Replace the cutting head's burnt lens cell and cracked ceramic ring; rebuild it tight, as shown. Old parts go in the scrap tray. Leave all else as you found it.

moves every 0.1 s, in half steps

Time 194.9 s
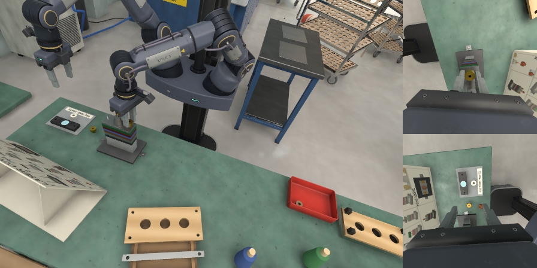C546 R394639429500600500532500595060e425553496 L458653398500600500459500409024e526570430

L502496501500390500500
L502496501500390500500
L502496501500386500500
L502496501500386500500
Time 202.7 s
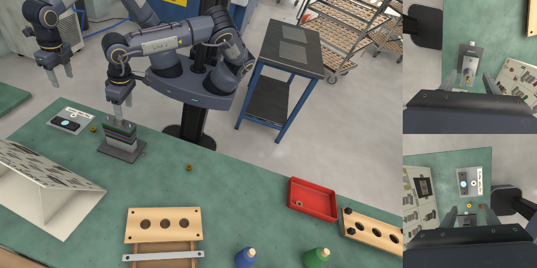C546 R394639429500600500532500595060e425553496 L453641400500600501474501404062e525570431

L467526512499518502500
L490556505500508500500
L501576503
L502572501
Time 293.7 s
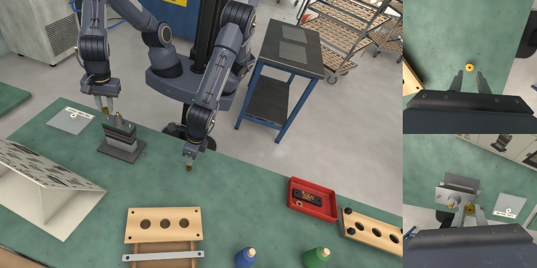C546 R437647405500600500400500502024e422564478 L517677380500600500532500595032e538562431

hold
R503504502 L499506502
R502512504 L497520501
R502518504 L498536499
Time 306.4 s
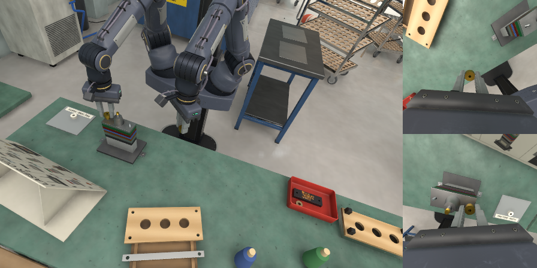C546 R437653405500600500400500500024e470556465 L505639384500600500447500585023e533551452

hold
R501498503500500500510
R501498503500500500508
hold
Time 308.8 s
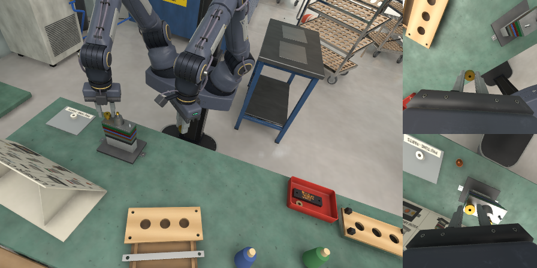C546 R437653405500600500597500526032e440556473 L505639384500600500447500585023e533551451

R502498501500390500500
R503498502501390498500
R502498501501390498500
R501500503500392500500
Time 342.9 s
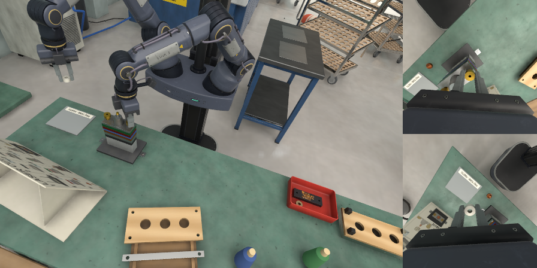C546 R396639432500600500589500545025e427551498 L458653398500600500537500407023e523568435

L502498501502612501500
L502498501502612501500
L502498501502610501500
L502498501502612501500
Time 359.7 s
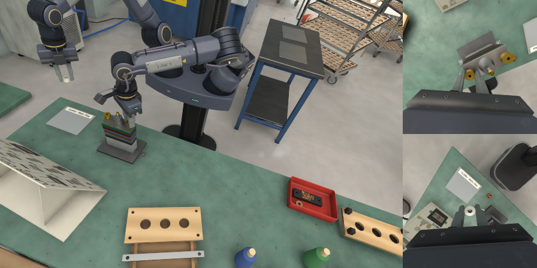C546 R396639432500600500589500545025e427551498 L458654398500600500437500578027e532578420

hold
hold
hold
L503498502500492500500
L503498502500452500500
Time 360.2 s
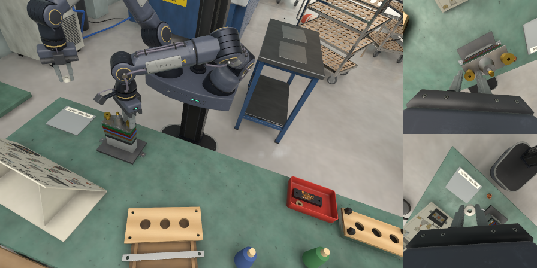C546 R396639432500600500589500545025e427551498 L458654398501600500432500574032e531578421

L502498501499410502500
L502498501499390502500
L503498502500390500500e493490512
L503498502500388500500
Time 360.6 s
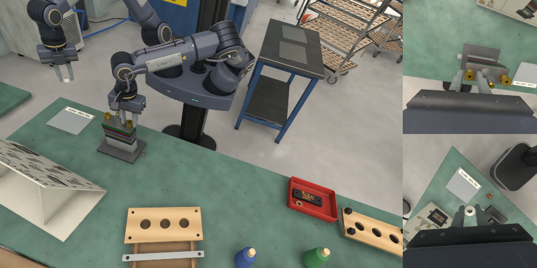C546 R396639432500600500589500545025e427551498 L458654398500600500401500514032e530575423

L502498501500386500500
L502498501500384500500
L502498501500386500500
L504498500500388500500
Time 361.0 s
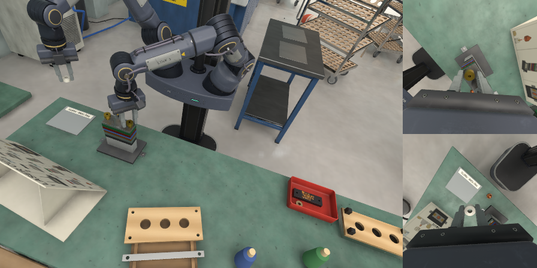C546 R396639432500600500589500545025e427551498 L458654398500600500423500436032e528572427

L503498502500388500500
L503498502500386500500
L503498502500386500500
L502498501500388500500
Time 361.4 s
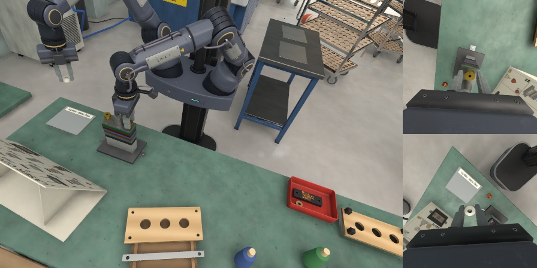C546 R396639432500600500589500545025e427551498 L458654398500600500495500400032e525570431

L502498501500386500500
L502498501500386500500
L503498502500386500500
L503498502500388500500
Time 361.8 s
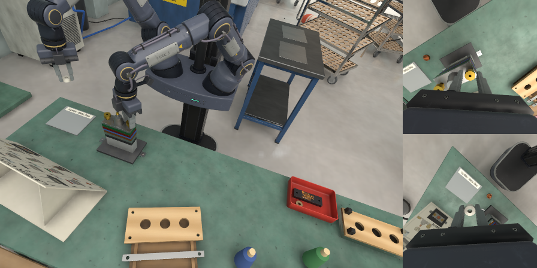C546 R396639432500600500589500545025e427551498 L458654398500600500571500429032e521568436

L503500502500386500500
L502498501500386500500
L503498499500386500500
L503498499500388500500
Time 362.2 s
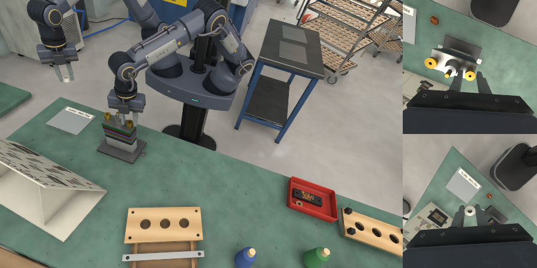C546 R396639432500600500589500545025e427551498 L458654398500600500600500504032e518567441

L502500501500384500500
L503500502500386500500
L503498502500388500500
L503498502500386500500
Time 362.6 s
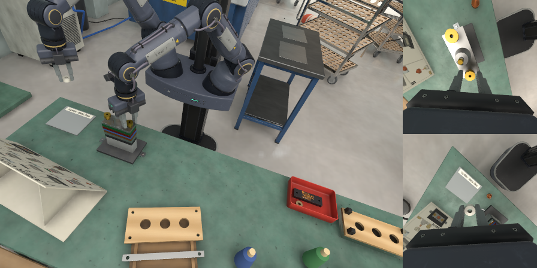C546 R396639432500600500589500545025e427551498 L458654398500600501564499577032e513567446

L502498501498394499500
L502498501498432499500
L502498501499476502500
hold
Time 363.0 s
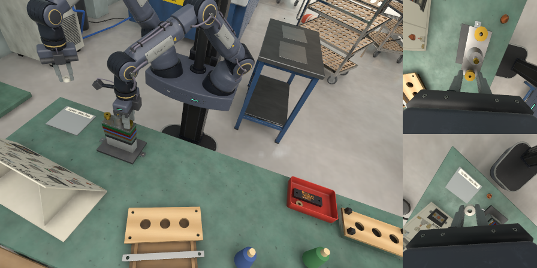C546 R396639432500600500589500545025e427551498 L458654398500600500518500598032e511567449

hold
L503498502500500500468
hold
hold
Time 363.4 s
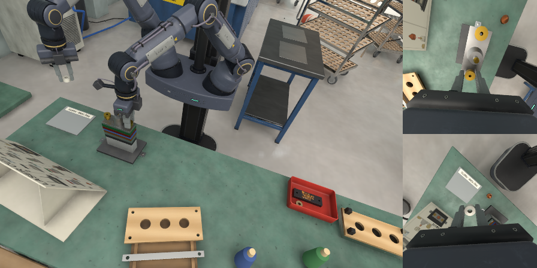C546 R396639432500600500589500545025e427551498 L458654398500600500518500598025e511567449

hold
L502500501500508500500
L502500501500546500500
L502500501500586500500
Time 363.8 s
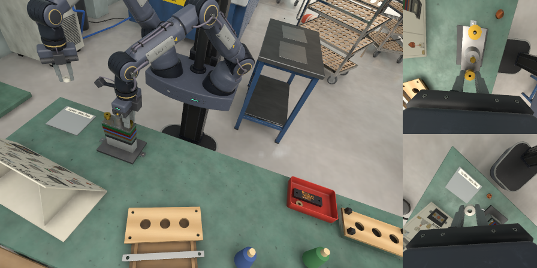C546 R396639432500600500589500545025e427551498 L458654398500600500539500592024e512567449

L502500501500606500500
L502500501500612500500
L502500501500612500500
L502500501500612500500
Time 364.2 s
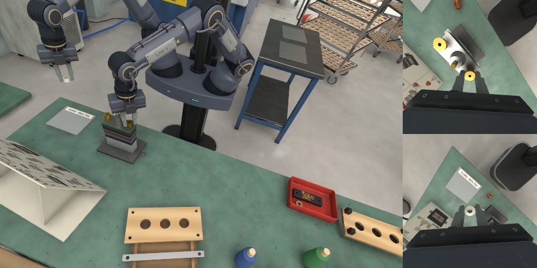C546 R396639432500600500589500545025e427551498 L458654398500600500593500536024e515566444

L502500501502610501500
L502500501502612501500
L502500501500610500500
L502500501500610500500
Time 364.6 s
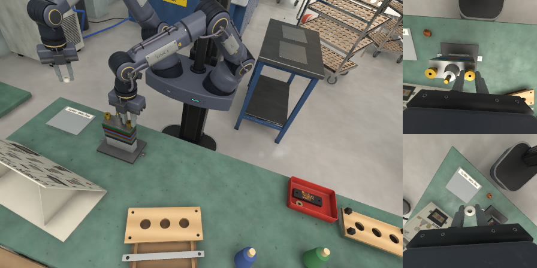C546 R396639432500600500589500545025e427551498 L458654398500600500590500457024e519567439

L502500501500610500500
L502500501500612500500
L502500501500608500500
L502500501502612501500
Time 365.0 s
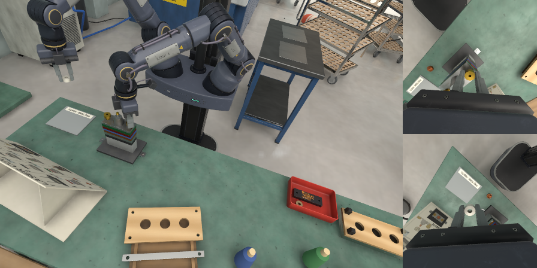C546 R396639432500600500589500545025e427551498 L458654398500600500532500405024e523569434

L502500501502610501500
L502500501500612500500
L503500502500610500500
L503500502500612500500
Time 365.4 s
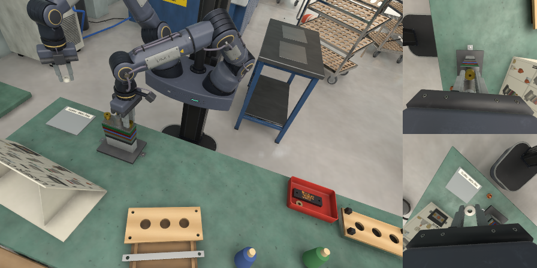C546 R396639432500600500589500545025e427551498 L458654398500600500453500412023e526571429

L504500500500612500500
L504500500502612501500
L504500500502612501500
L503500499500614500500
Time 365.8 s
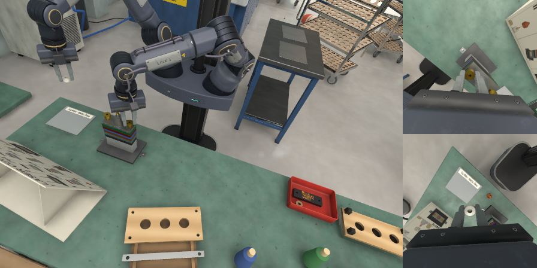C546 R396639432500600500589500545025e427551498 L458654398500600501404500472023e529574425

L503500499499614502500
L503500499499614502500
L503500499499614502500
L503500499500606500500
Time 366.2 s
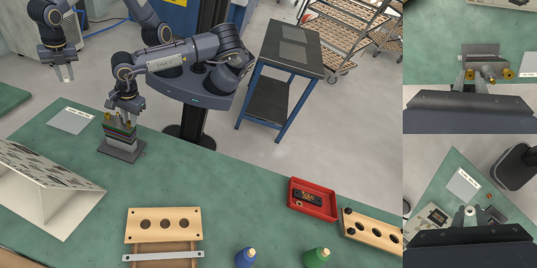C546 R396639432500600500589500545025e427551498 L458654398500600500413500550023e531577422

L500500500500570500500
hold
hold
hold
L502500501499504502510
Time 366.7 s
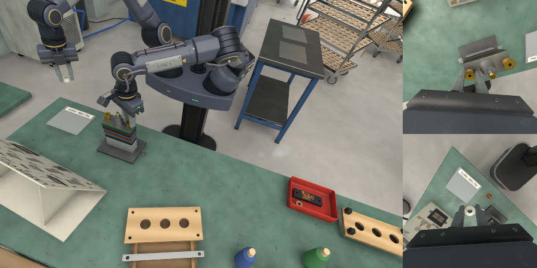C546 R396639432500600500589500545025e427551498 L458654398500600500425500566023e531578420

hold
hold
hold
R515494495 L503488502500500500500
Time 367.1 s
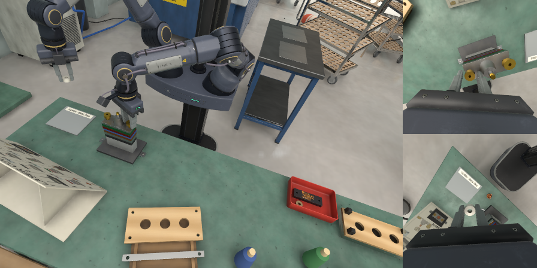C546 R396639432500600500590500545025e427551498 L458654398500600500426500567033e532578420

R534490483 L503470502
R556486469 L513452501500492500500
R578484456 L534444498500478500500
R592484449 L560444494500464500500
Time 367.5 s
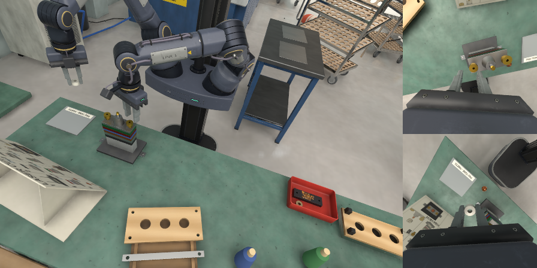C546 R409636425500600500589500545025e430550496 L463644398500600500419500559033e535573422

R596484446 L581450491500456500500
R597486444 L595458490500454500500e581456510
R597488444 L602466490500452500500
R596492446 L604474491500452500500
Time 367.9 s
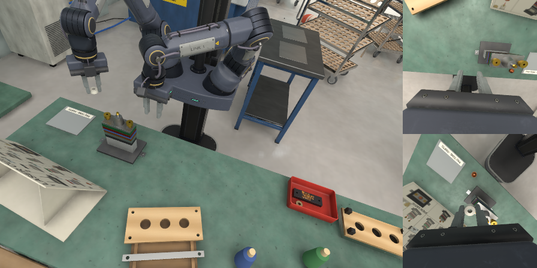C546 R429634413500600500589500545025e434550488 L482636395500600500404500528033e551564425

R595498448 L604480491501454498500
R590506449 L601490491501454498500
R576520455 L598504489500456500500
R554530470 L580514492500462500500
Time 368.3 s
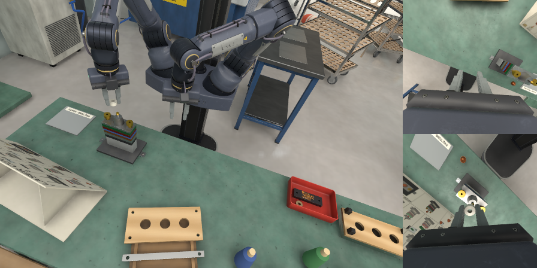C546 R446637403500600501589500545025e440553478 L503636393500600500400500496033e567556432

R524532487 L546522498500474500500
R505526499 L521520501501484498500
hold
hold
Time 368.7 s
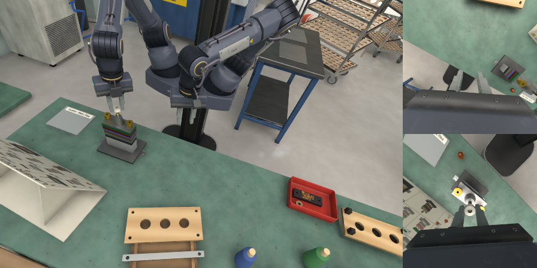C546 R448641402500600500589500545025e440555475 L507639393500600500401500486033e570556433

R501498503
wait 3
L499500502
hold
hold
L501498503
hold
R500500504 L501498503500500500540
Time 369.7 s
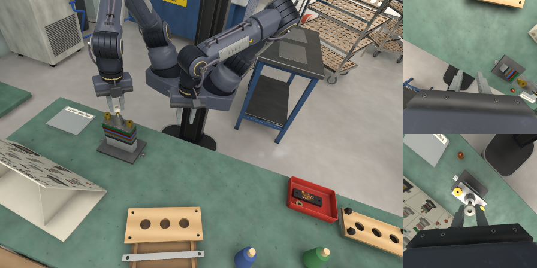C546 R448641402500600500589500545025e440555475 L507639393500600500401500486033e570556433

R499510506 L501498503500500500540
R497518505 L501498503500500500540
R498524503 L501500503499500502540
R501522503 L500500500499500502540
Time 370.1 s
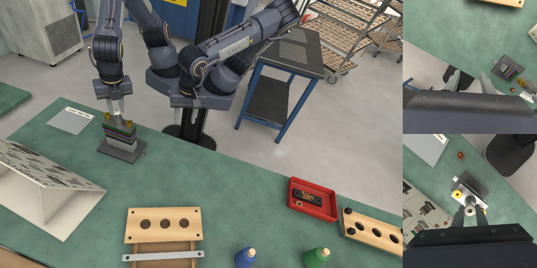C546 R447645402500600500589500545025e440555474 L507639393500600500401500486054e570556433

R502518501 L502498501500500500540
R501516503 L501498503500500500540
L501498503500500500534
hold
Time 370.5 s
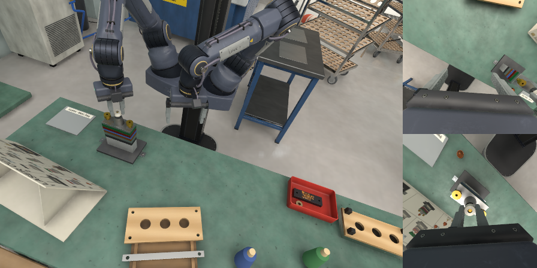C546 R447647402500600500589500545025e440556473 L507639393500600500401500486110e570556433

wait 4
R501502503
R501496503
hold
R502498501
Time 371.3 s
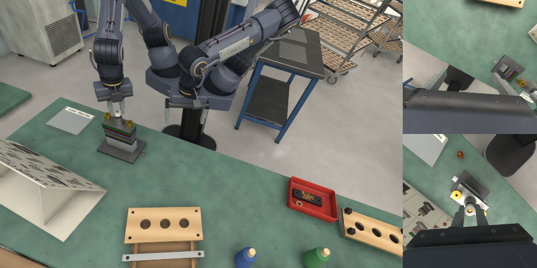C546 R447646402500600500589500545025e440556474 L507639392500600500401500486110e570556433

R502502501
R502506501
R501506503
hold
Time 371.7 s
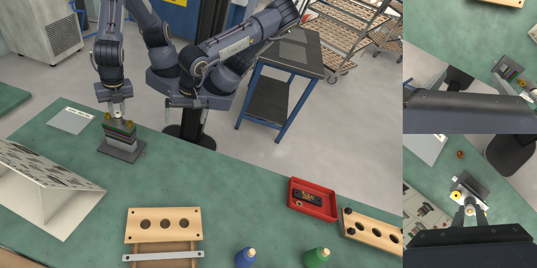C546 R447648402500600500589500545025e440556473 L507639393500600500401500486110e570556433

hold
hold
R501506503
R501514503
hold
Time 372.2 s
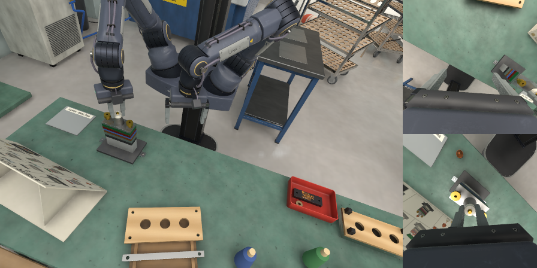C546 R447649402500600500589500545025e440556473 L507639393500600500401500486110e570556433

hold
R501502503500500500515
hold
hold
hold
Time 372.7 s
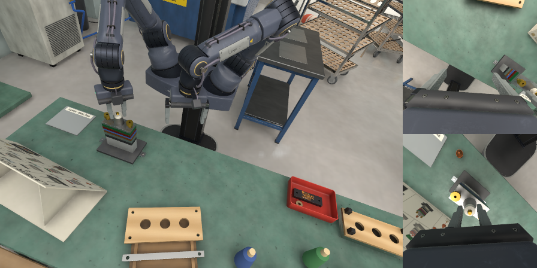C546 R447650402500600500589500545040e440556472 L507639393500600500401500486110e570556433

hold
hold
R501496503
R499478502
R499458502500498500500
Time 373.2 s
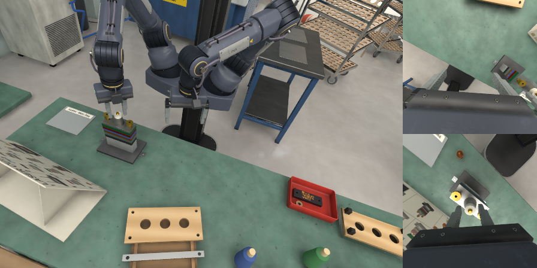C546 R447647402500600500589500545040e440556473 L507639393500600500401500486110e570556433

R498450508500488500500
R491458518500474500500
R473486540500450500500
R455512562500426500500
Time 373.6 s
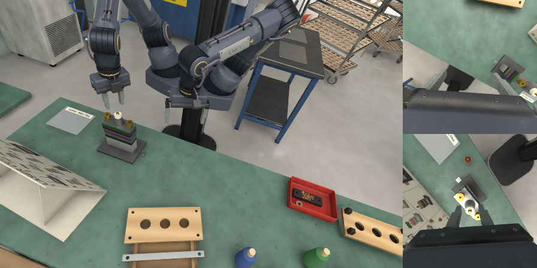C546 R442642410500600500569500572040e436553482 L507639393500600500401500486110e570556433

R447534571500412500500
R448548574500406500500
R452560571500404500500
R455564566500404500500
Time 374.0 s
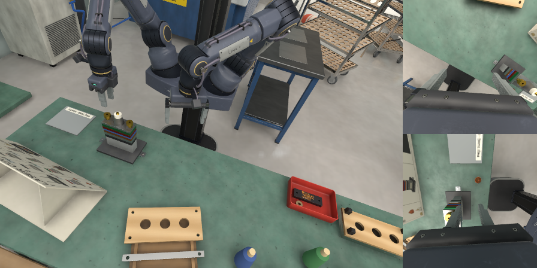C546 R433652423500600500515500599040e429553489 L507639393500600500401500486110e570556433

R458572561500404500500
R462576554500404500500
R470582545500406500500
R480584532500414500500
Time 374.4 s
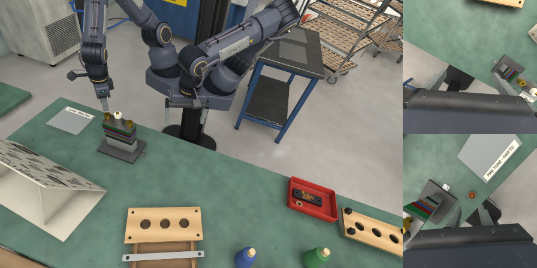C546 R425669433500600500449500586040e421557491 L507639393500600500401500486110e570556433

R490566517500446500500
R499542506500478500500
R501520503
hold
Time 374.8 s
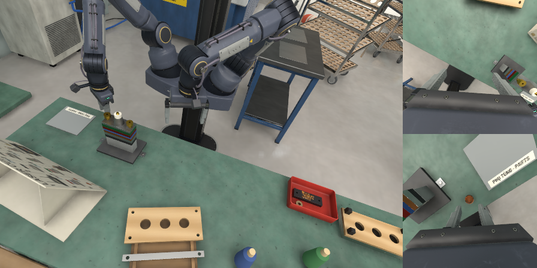C546 R424678434500600500435500576040e417562487 L507639393500600500401500486110e570556433

hold
hold
hold
R503516499
R501534498
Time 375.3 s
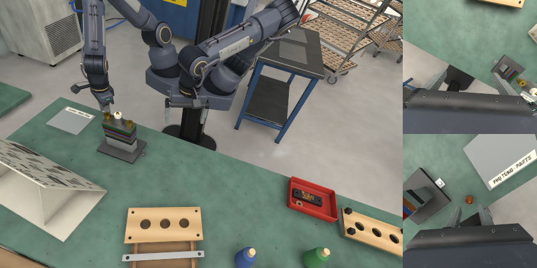C546 R424680434500600500436500576040e417562487 L507639393500600500401500486110e570556433

R500556500
R500566500
R502554501
R502534501
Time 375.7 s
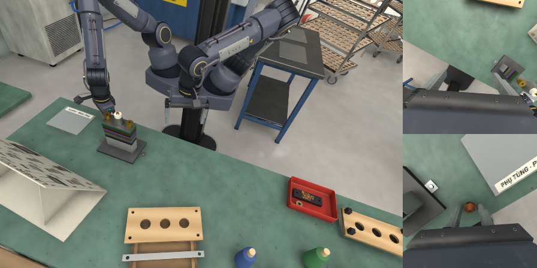C546 R424692434500600500436500576040e415569479 L507639393500600500401500486110e570556433

R501516503
hold
hold
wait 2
R502498501500502500460
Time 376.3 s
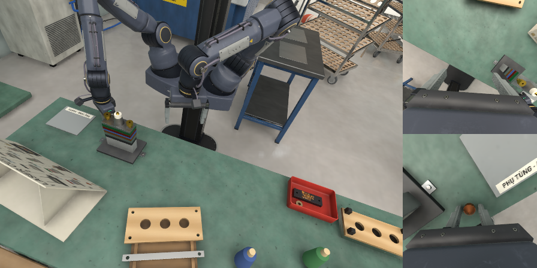C546 R424693434500600500436500577040e414570478 L507639393500600500401500486110e570556433

hold
hold
hold
hold
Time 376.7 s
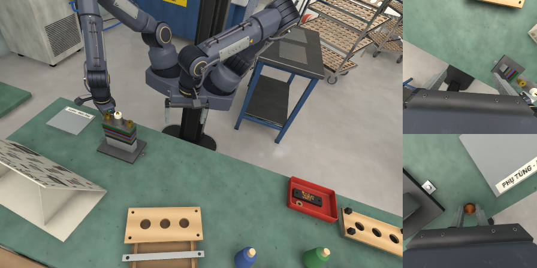C546 R424693434500600500436500577026e414570478 L507639393500600500401500486110e570556433

hold
R502496501
R502484501
R503468499499496502500
R506440494500484500500
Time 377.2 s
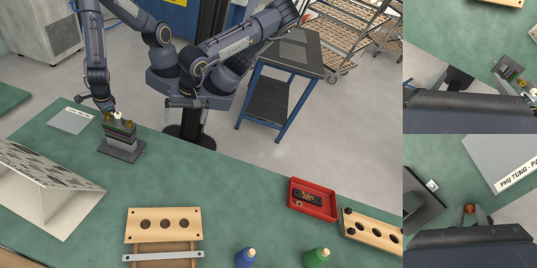C546 R424689434500600500434500575026e415568479 L507639393500600500401500486110e570556433

R511416486500470500500
R518408478500462500500
R524406468500460500500
R530412462500462500500
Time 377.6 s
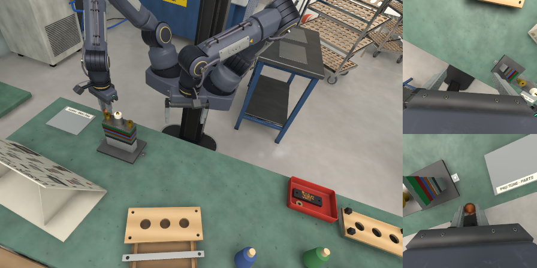C546 R428669428500600500416500555026e418561487 L507639393500600500401500486110e570556433

R532414459500462500500
R534418455500460500500
R537418450500460500500
R538424448500462500500
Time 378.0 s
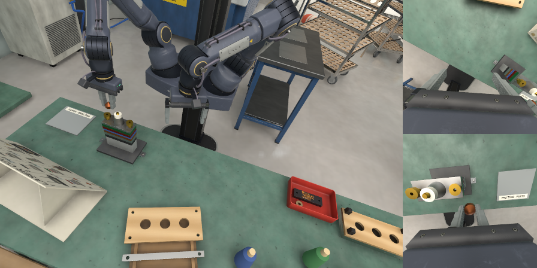C546 R437650416500600500403500525026e422559486 L507639393500600500401500486110e570556433

R540426447501462498500
R543430444500462500500
R543440444500462500500
R537460450500468500500
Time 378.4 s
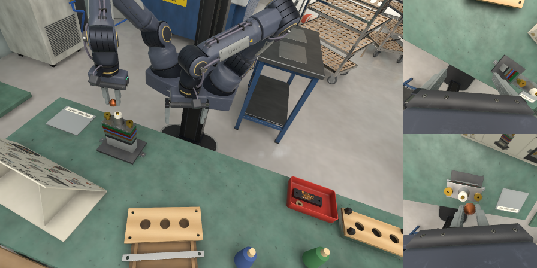C546 R445638406500600501400500501026e424560480 L507639393500600500401500486110e570556433

R528486461500476500500
R518510478500486500500
R509522494
R502516501
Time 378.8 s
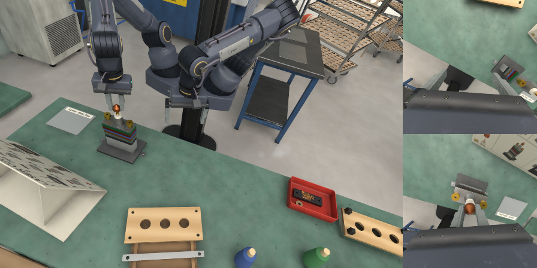C546 R448641401500600501400500492026e425564474 L507639393500600500401500486110e570556433

R500504504497500501500
hold
R501498503
R500500500
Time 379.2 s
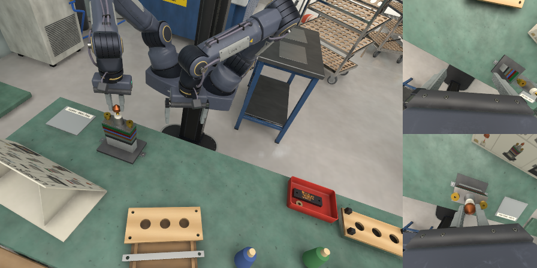C546 R448641402500600500400500492026e425563475 L507639393500600500401500486110e570556433

R502508501
R501516503500498500500
R501520503
R501518503
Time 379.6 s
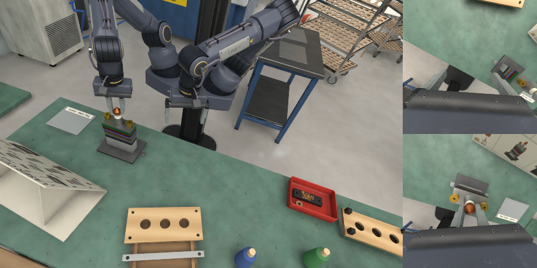C546 R448644402500600500400500491026e424564474 L507639393500600500401500486110e570556433

hold
hold
hold
R500502500500546500500
